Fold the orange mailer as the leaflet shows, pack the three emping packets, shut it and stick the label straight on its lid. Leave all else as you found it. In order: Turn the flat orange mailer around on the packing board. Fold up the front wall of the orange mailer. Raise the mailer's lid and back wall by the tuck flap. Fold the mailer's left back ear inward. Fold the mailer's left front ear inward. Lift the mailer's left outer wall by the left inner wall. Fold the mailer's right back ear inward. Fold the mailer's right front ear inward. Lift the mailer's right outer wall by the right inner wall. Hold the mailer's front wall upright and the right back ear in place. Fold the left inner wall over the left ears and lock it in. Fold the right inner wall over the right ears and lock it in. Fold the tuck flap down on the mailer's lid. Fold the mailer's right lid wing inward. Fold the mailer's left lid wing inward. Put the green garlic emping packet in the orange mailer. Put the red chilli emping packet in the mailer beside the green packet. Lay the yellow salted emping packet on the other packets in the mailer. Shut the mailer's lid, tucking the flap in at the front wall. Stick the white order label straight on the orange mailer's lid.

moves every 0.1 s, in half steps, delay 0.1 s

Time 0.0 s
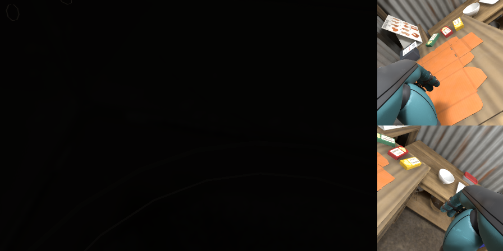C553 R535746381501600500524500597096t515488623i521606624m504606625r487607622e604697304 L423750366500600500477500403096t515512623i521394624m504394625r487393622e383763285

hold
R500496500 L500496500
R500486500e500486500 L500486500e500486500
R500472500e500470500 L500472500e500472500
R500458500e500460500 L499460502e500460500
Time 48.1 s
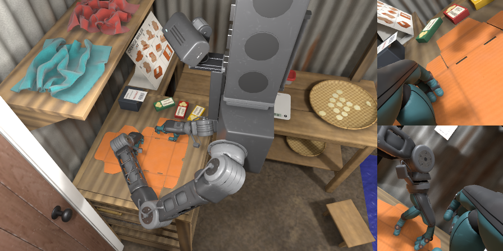C553 R469765435446583512419444518030t516516607i516578608m506544574r490540566e589767475 L436797438499600500480500402053t514487624i521418625m504420625r488419621e471749337

R510488499e502498504
R559510486500502500500e560472505 Li500504500
R590538482499500495500e582456519 Lt498492500
R593560481497500489500e575454531 Li500505500
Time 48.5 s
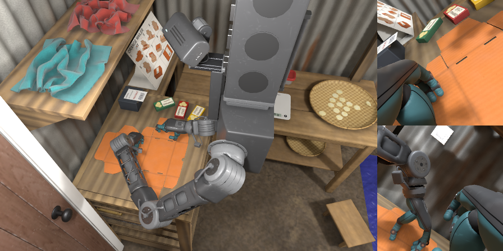C553 R474764434444582513420443518030t516516607i516578608m506544574r490540566e588767477 L436797438500600500480500402054t514487624i521418625m504420625r488419621e471749337

R585586483497498482500
R569604485494498478500 L503526495t499491500
R546604493497500486500 Li500505500m499500501
R525592496500500500500 Li500506500
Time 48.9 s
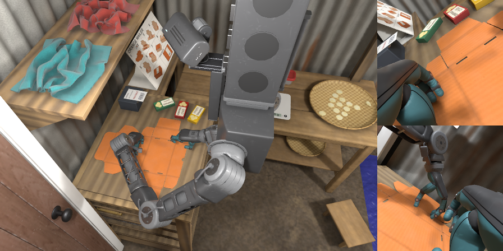C553 R491786430455589509413454518030t516516607i516578608m506544574r490540566e601758484 L436797438500600500480500402053t514488624i521418625m504420625r488419621e471749337

R504568500501500505500 Lt499490500
R489542503500500507500 Lm499499500
R475518506 Lt500490500i499504500
R471506506 L504522493
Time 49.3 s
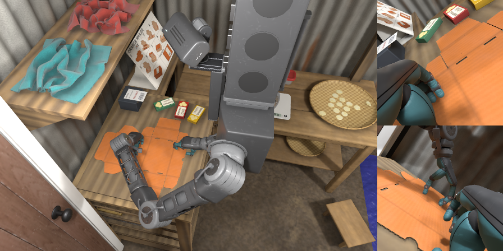C553 R489796431451587510415450518030t516516607i516578608m506544574r490540566e599759486 L436797438499600500480500402052t514487625i521421626m503420625r488419621e471749337

R479500504 L508500491m500499500
L515474483
R502500501501500498500 L534456462t501497500i500502500m501500500
R500500500500500496500 L552456436t501506500i501497500
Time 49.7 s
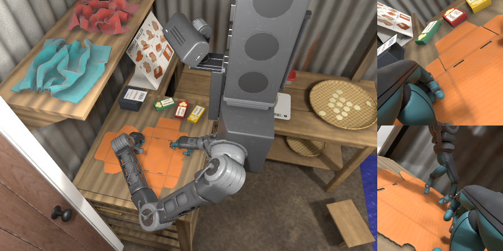C553 R486796432451587510415450518030t516516607i516578608m506544574r490540566e598760485 L439792434500600500480500402042t514479624i520424626m504419625r488419621e471749331

R501502498500500493500 L569482420t501507500
R500500500498500492500 L570506421t501506500i500497500
R497500501498500492500 L557528436
R498498499498500492500 L541540455t500502500i500499500
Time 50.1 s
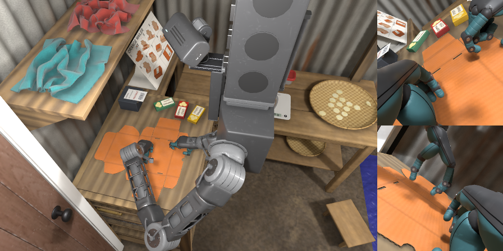C553 R487796431456589509413455518030t516516607i516578608m506544574r490540566e598760484 L452791420499600500480500402050t515485624i521420626m504419625r488419621e478749317

R497494501498500492500 L524538475
R497490501499500490500 L511530490
R493492503498500492500 L501526498
R491494504499500495500 L501528498
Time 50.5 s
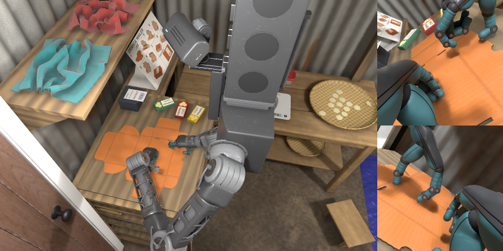C553 R486794431462592508410461519030t516516607i516578608m506544574r490540566e597761482 L456797415499600500480500402053t516487624i521420626m504419625r488419621e483749310

R488488505 L502530497
R484476504 Lt498498500
R476472505498500496500e477516491
R471474506498500492500 Lt497497500
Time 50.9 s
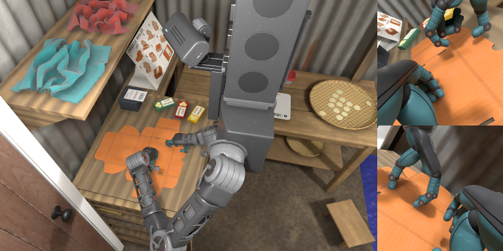C553 R482790432464593507409463519030t516516607i516578608m506544574r490540566e594763480 L456797416500600500480500402053t517488624i521420625m504420625r488419621e483749310

R463480508498500487500 Li499499500
R459486510497500482500e444530481
R459494510495500481500e435532487 Lt496497500
R459502510497500482500e431528499 Lt496496501
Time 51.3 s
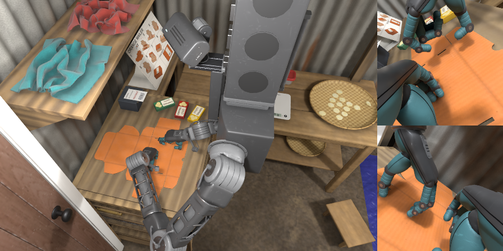C553 R475787434473596506406473520030t516516607i516578608m506544574r490540566e587767477 L456797416500600500480500402053t517488624i521420625m504420625r488419621e483749310

R464510506496500484500e429524509 Li499499501
R465512507497500486500e432518520 Lt496496501i499499501m500500501
R474514508497500489500e447512519
R480512507500500493500e463506515 Lt495496500
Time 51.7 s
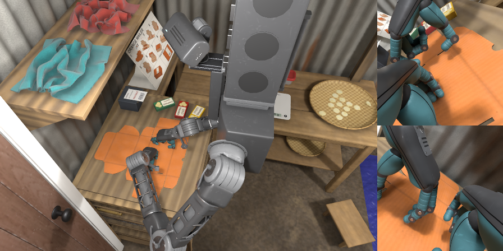C553 R467790435485599503403485520030t516516607i516578608m506544574r490540566e570773480 L456797416500600500480500402053t516488625i521420626m504420625r488419621e483749310

R491508504e480502509 Li500498500
Lt495495500
Lt494495500
hold
Lt494495499
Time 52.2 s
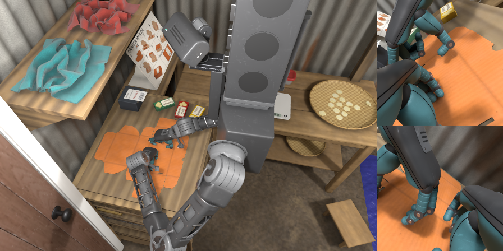C553 R465791436486599503403486520030t516516607i516578608m506544574r490540566e567773481 L456797415499600500480500402053t516487625i521420626m504419625r488419621e483749310

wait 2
Lt493495499
R503502502 Lt493494500
hold
R502500501
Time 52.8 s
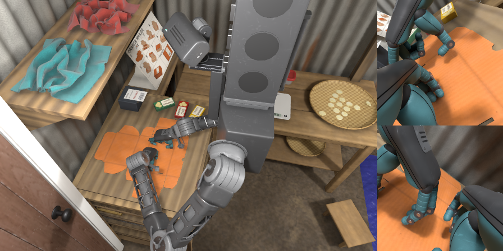C553 R466791436486599503403486520030t516516607i516578608m506544574r490540566e568773481 L456797415500600500480500402053t516488624i521420625m504419625r488419621e483749310

Li500498500
R518502497 L502530497t493494499m500501500
R550510490 Lt492494499
R581516485
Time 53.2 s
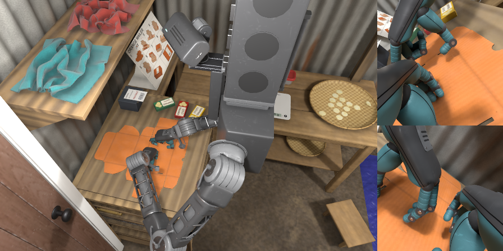C553 R470792435486599503403486520030t516516607i516578608m506544574r490540566e572772482 L456797415499600500480500402053t516487624i521420625m504419625r488419621e483749310

R597518481500502500500
R598518479e574470521
R589518479e561470522
R564520487 Lt492493499i500498500
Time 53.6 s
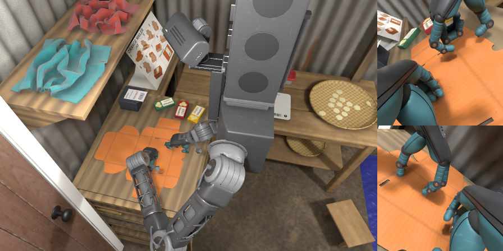C553 R487795431486599503403486521030t516516607i516578608m506544574r490540566e584768485 L456797415500600500480500402053t516487624i521420625m504419625r488419621e483749310

R532526493
R507528500 Lt492493500
R502524501
R502516501 Lm500502501
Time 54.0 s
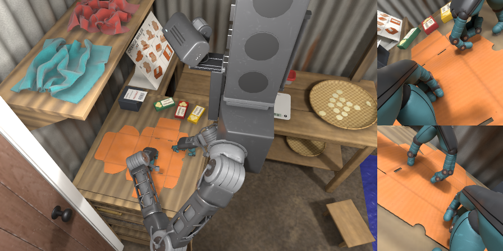C553 R493801430486599503403486521030t516516607i516578608m506544574r490540566e590764488 L456797415499600500480499402053t516487624i521419625m504419625r488419621e483749310

Li500498501
L502530497501502498500t491492499
Lt491492499
Rt501499500
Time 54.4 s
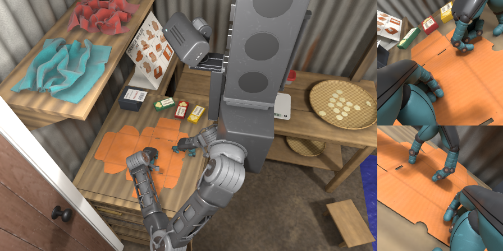C553 R494801430486599503403486521030t515516607i516578608m506544574r490540566e590764487 L456797415500600500480500402053t515487625i521420626m504419625r488419621e483749310

R496504502
R488502505 Lm501502500
R478502506 Li501498500
R473502507t501500500
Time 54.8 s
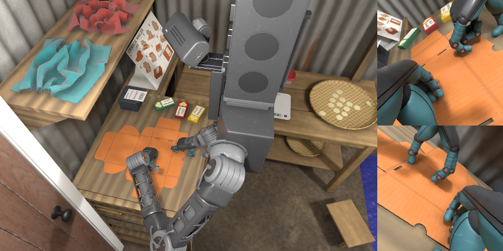C553 R491801430487599503403486521030t516516607i516578608m506544574r490540566e588765487 L456797415500600500480500402053t515487625i521419626m504420625r488419621e483749310

R480500507
R490498506501500503500 Lt491492498i501499500
R496496502501500505500
R497492501501500505500
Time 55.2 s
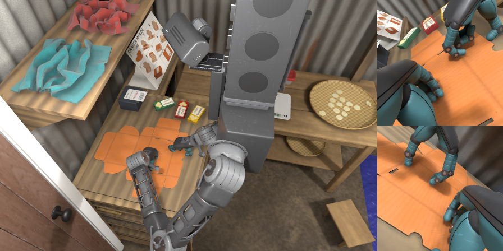C553 R489800431486599503403486521031t517515607i516578608m506544574r490540566e587766486 L456797415500600500480500402052t515487624i521419625m504420625r488419621e483749310

R496484502502500508500t500502500 Lt492492499
R493476503502500508500t500502499
R491472504503500511500t500503499 Lt493493500
R489468503503500514500t499504498 Lt494493500
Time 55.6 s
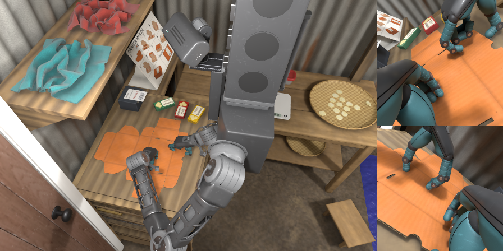C553 R488797431480598505404479521033t517513608i516578608m506544574r490540566e588765487 L456797415500600500480500402051t513486624i521419625m504420625r488419621e483749310

R489472503502500513500 Lm500501501
R495486501t499502499
Rt500499500
Lt495494499
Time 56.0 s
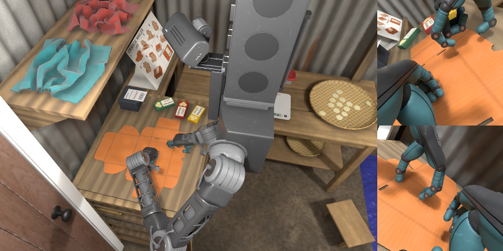C553 R486793431475597505406474520029t516517607i516578608m506544574r490540566e588765488 L456797415499600500480500402051t513486624i521419625m504420625r488419621e483749310

R502500501 Lt495495499i500500501
R510504499499500495500 Lm499500500
R524512495498500485500e502500497 Lt496495500
R529522494496500479500
R524530495495500481500 Li501500500
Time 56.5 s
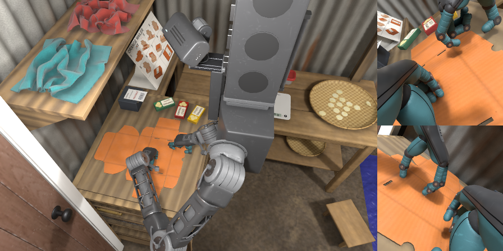C553 R490795430483598503404483521030t516516607i516578608m506544574r490540566e588765487 L456797415500600500480500402051t513486624i521419626m503420625r488419621e483749310

R517534499496500484500
R507530500498500487500 Lt497496500m501499500
R500522500499500490500
R496514502
